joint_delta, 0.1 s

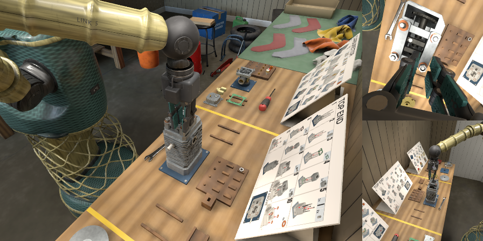R joints 152 31 30 101 -42 -71 133, 709 -240 239, 0 0 -100, 99 -16 0, 21. Torso joints 464. Base. Camera 877 -678 655, -27 70 -66, 94 33 -4

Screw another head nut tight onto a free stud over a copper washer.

R472537555499454466285500 B500500500
